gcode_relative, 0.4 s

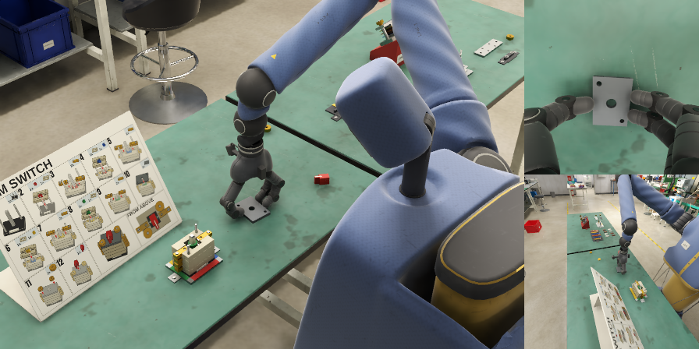R 583 -124 9, 0 0 -100, -8 -100 0, 49, tips 0 -36 161, 15 35 162, -15 34 162. Base. Camera -477 835 1236, 57 -54 -62, -69 -73 0

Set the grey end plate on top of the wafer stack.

G91 G1 X0.3 Y-0.3 Z2.2 A0.0 B0.0 C0.0 S44.4
M100 (thumb) 0.0 2.3 -1.2
M100 (index) 0.0 -1.1 -1.5
M100 (middle) 0.0 -0.7 -1.0
